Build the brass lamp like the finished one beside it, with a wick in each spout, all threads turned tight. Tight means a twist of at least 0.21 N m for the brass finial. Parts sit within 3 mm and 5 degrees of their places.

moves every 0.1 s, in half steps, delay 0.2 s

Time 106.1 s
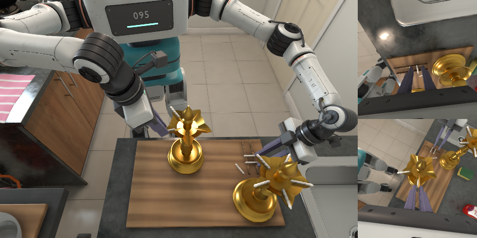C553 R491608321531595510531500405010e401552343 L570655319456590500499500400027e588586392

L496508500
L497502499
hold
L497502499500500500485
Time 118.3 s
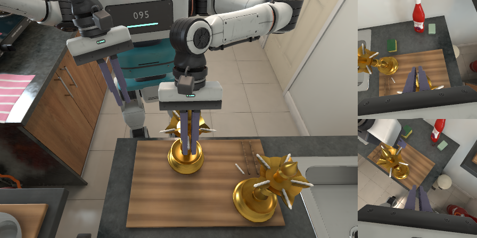C553 R465595336516594470412500453010e380529361 L508607305500591459400500500009e568556376

L537468521500496500500
R500500500 L570480523497492499500
L590494521497490499500
L595506523498488501500
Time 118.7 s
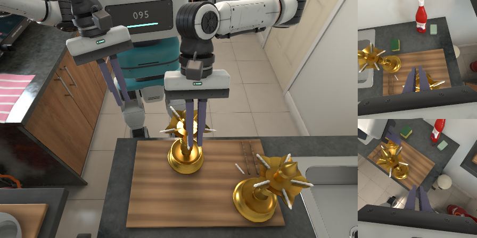C553 R465595336516594470412500453010e380529361 L513601308501591459400500498015e571554378

L593524531498484501500e561514556
L588538538497480499500
L580548545499478498500
L573556549499476498500
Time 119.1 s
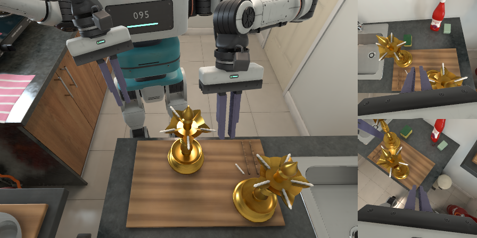C553 R465595336516594470412500453010e379529361 L534604314505590457401500487015e585557390

L569564546499474498500
L563570540499474498500
L549582527499476498500
L534590511497478499500
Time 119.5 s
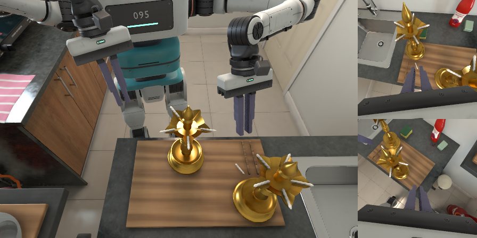C553 R465595336516594470412500453010e379529361 L550617324514589457405500469015e595563402

L513596495497482499500e495532487
L496594480497486499500e484528468
L484586470497488499500
L478576469496492497500
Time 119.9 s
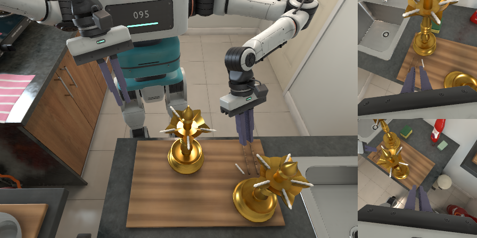C553 R465594336516594470412500453010e379529361 L556638326521588458411500454015e598571405

L482554476499496498500
L490534485500498500500
L494516494498498501500
hold
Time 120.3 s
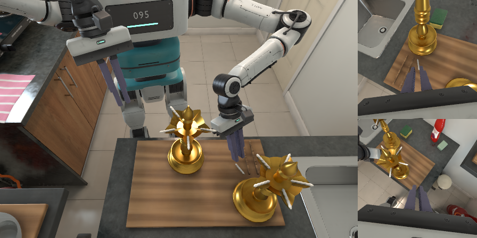C553 R465595336516594470412500453010e380529361 L552652320525588459414500449015e592578396

hold
L500498500
hold
hold
L503510494
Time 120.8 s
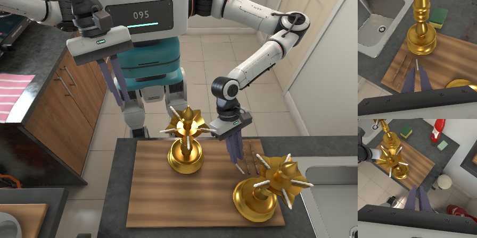C553 R465595336516594470412500453010e380529361 L552654319525587458414500449015e591579395

L506520490
L506524490
L506522490
L504518491
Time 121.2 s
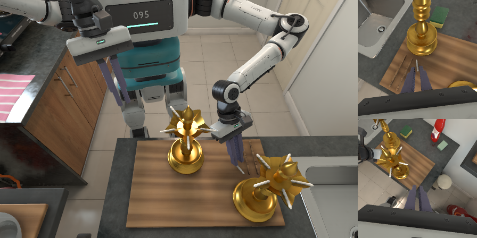C553 R465595336516594470412500453010e380529361 L552656318525588458414500449015e591580394

L503512494
L501506497
hold
L500500500
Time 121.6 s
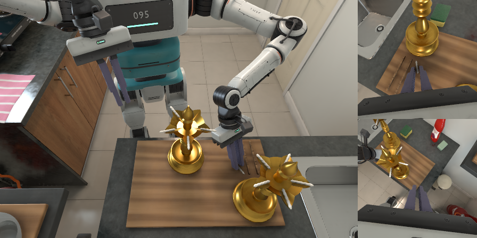C553 R465595336516594470412500453010e379529361 L553660316525587458414500449015e590582394

L500500500500500500485
hold
hold
hold
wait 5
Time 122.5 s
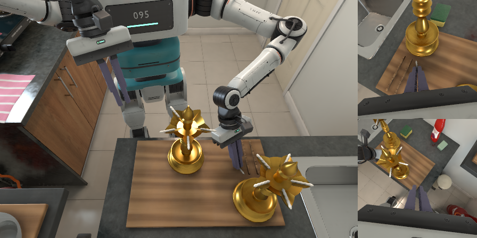C553 R465595336516594470412500453010e379529361 L553660316525587458414500449004e590582394

hold
L497484511499502498500
L496468525499506498500
L502464549497522499500e534474550
L508464569497540499500
L495442562503548501500
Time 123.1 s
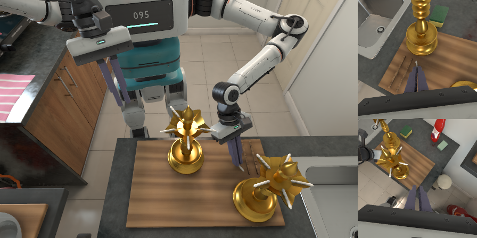C553 R465595336516594470412500453010e379529361 L553656319524587457413500451004e592580396

L482420546510548501500
L474408535514546501500
L470404533514546501500
L469402531514546501500
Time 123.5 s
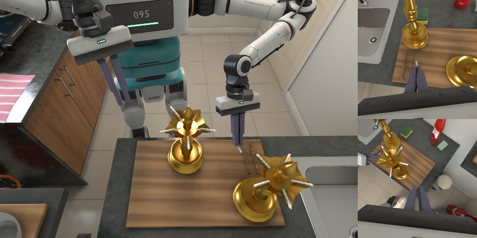C553 R465595336516594470412500453010e379529361 L552643332509588453402500482004e601573413

L469402531513546499500
L461406528512546498500e494462494
L448412522512546498500e485456474
L430426509510542497500
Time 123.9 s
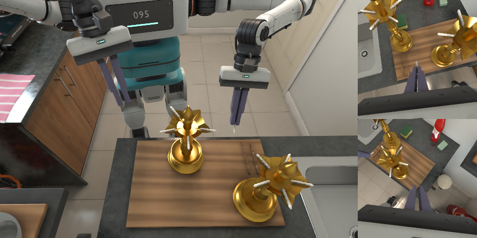C553 R465595336516594470412500453010e379529361 L545622339494592461401501517004e603566418

L414444497506536499500
L408460491502530499500
L416474489500526500500
L442496491501516502500
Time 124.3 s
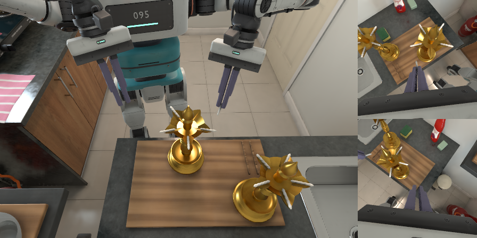C553 R465595336516594470412500453010e380529361 L531606342485594471412500547004e597557409

L469512494501508502500
L489512497
hold
hold
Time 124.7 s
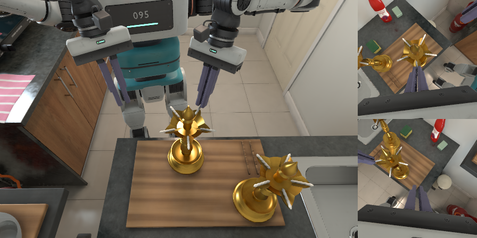C553 R465595336516594470412500453010e380529361 L517604340481595474419500558004e591555399

hold
hold
L499508498
L497516499
L497516499
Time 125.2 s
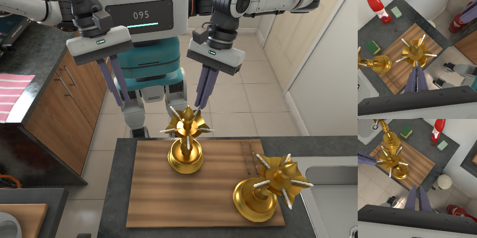C553 R465595336516594470412500453010e379529361 L517604340481595474419500559004e591555399

L500510500500500500510
L500504500500500500506
hold
L500500500
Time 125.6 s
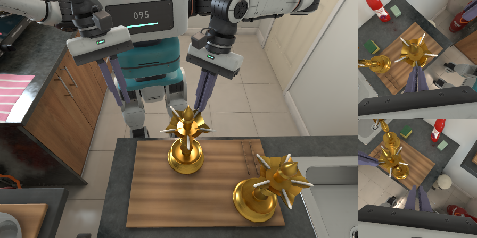C553 R465595336516594470412500453010e379529361 L517607340481595474419500559004e591556398

hold
hold
hold
hold
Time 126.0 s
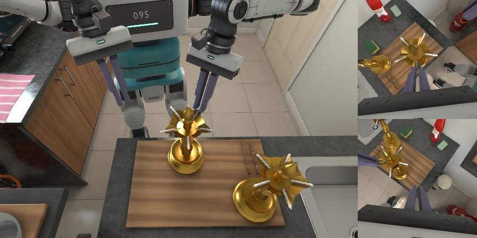C553 R465595336516594470412500453010e379529361 L517608340481595474419500559010e591556398

R484500491 L505480504
R464500481 L513464507500494500540e503480514
R441500468e450520516 L530464497500474500540
R427500458e437526523 L548476483502454499540
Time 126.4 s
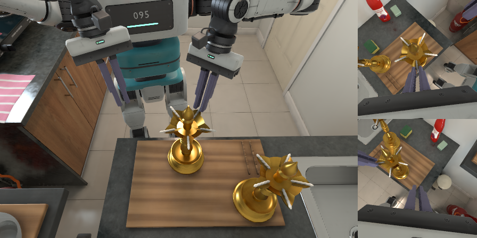C553 R464594335516594470412500453010e378530361 L517606340481595474419500559010e591556399

R418500451 L548490467502444499540
R416502451 L541502454500442500540
R417502452 L529506441500440500537
R427500458 L520508432499440498500
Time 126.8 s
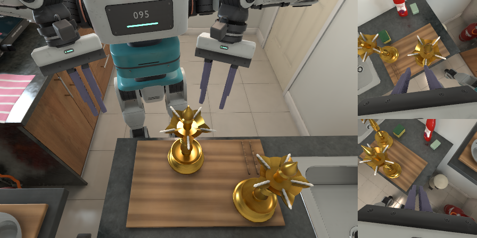C553 R449594326516594470412500453010e365536366 L526600337490595470405500532053e592552401

R444500469 L513512429499440498500
R466500480 L504514429499440498500
R484500491 L484516434500440500500
L464520442498444501500
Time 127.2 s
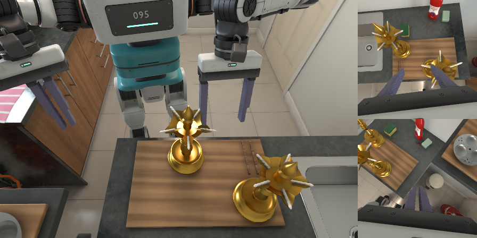C553 R433595317517594470412500453010e355544370 L531602322504595469401500486090e584549392

L456520458497456499500e426492449
L460516474500468500500e441494464
L470508491498482501500
L482506505498494501500
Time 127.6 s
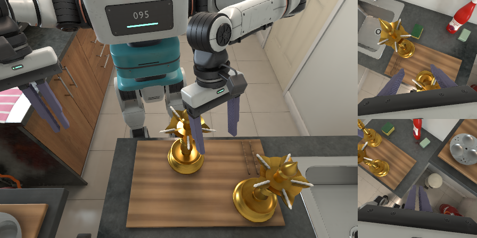C553 R431595316516594470412500453010e354545371 L525607310517595474415500447090e568548379

L493504508
hold
hold
hold
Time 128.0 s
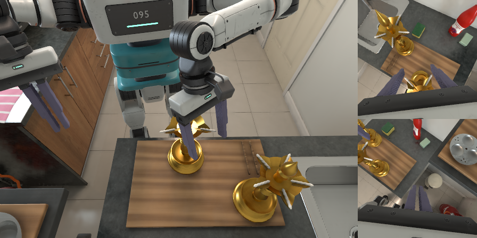C553 R431595316516594470412500453010e354545371 L520608309519595475420500440090e564547376

hold
L495500503
L490502508500500500496
L491502509
L494502506
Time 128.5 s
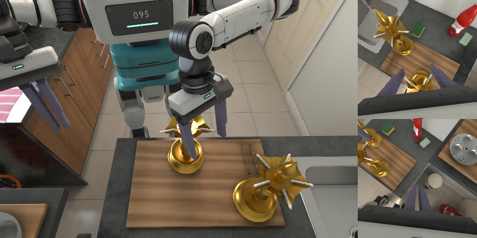C553 R431595316516594470412500453010e354545371 L520608310518595475420500440090e564547376

L497502504
L497502504
hold
L500498500500500500504
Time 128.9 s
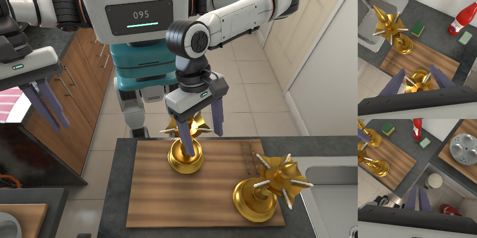C553 R431595316516594470412500453010e354545371 L519609311518595475420500440086e564547376

L504484495
L503470494503496501500
L479468521505480504500
L452474554508464507500
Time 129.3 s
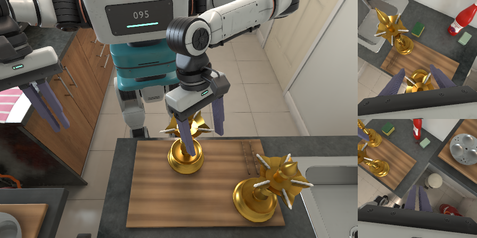C553 R431595316516594470412500453010e354545371 L519606311518595475420500440086e564547377

L438474573506454506500
L433476578503448505500
L432484576503446505500
L429494569505450504500
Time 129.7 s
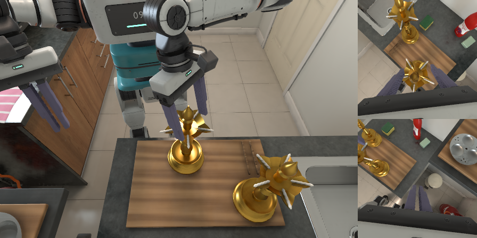C553 R431595316516594470412500453010e354545371 L508600323520597484440499420090e558542376

L426522543504464503500
L428546515502480503500
L443550497
L466540492
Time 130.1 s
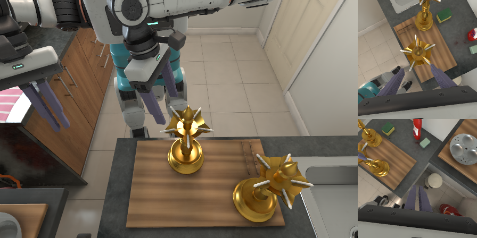C553 R431595316516594470412500453010e355545371 L492602335521598493468500405090e547539373

L489526492
L506512494
L509504495
hold
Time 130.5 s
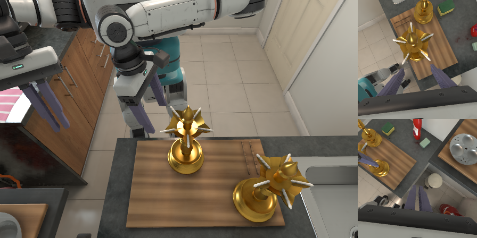C553 R431595316516594470412500453010e355545371 L486610334520598494470500405090e540543370

hold
hold
hold
L508502498
L511502496500500500496
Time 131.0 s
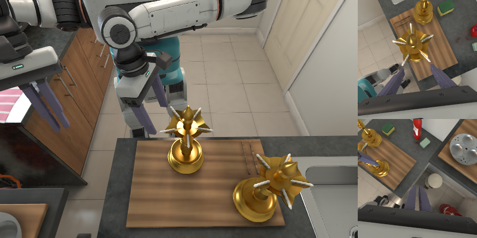C553 R431595316516594470412500453010e354545371 L487610333520598494470500405090e541544370

L510502497
L506502499500500500493
L506500499
L505500497
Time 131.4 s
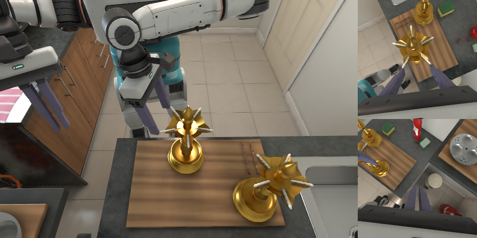C553 R431595316516594470412500453010e354545371 L489610333520598494470500405083e543544370

L503500498
L504502500
hold
L500500500
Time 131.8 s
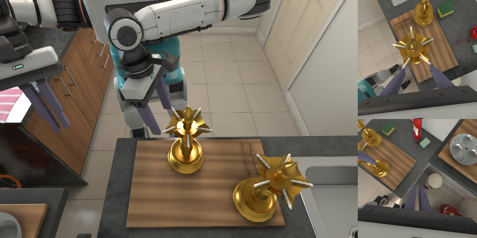C553 R431595316516594470412500453010e354545371 L490610332520598494470500405083e544544370

L496498500
L492498502
hold
hold
